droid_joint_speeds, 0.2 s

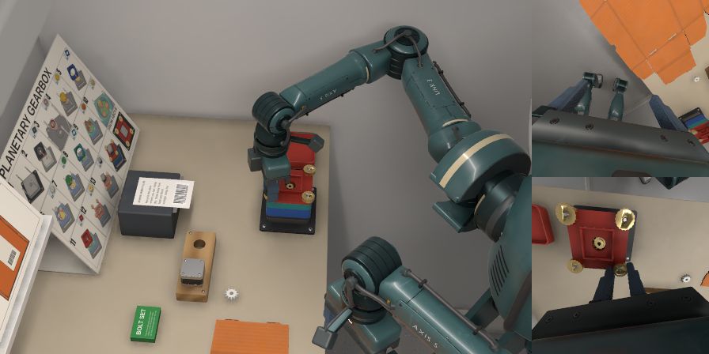R joints 73 111 -76 114 -85 86 -158, 259 -529 97, 0 0 -100, 32 95 0, 23. L joints 113 1 -88 79 112 -96 79, 410 -73 246, 0 0 -100, 0 -100 0, 110. Torso joints 319. Base. Camera 877 372 1268, -39 -58 -72, -84 54 2

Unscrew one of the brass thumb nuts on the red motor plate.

[-0.01, 0.00, 0.00, 0.00, 0.00, 0.00, 0.03, 0.70, 0.00, 0.00, 0.00, 0.00, 0.00, 0.00, 0.00, 0.00, 0.000, 0.000, 0.000, 0.00]
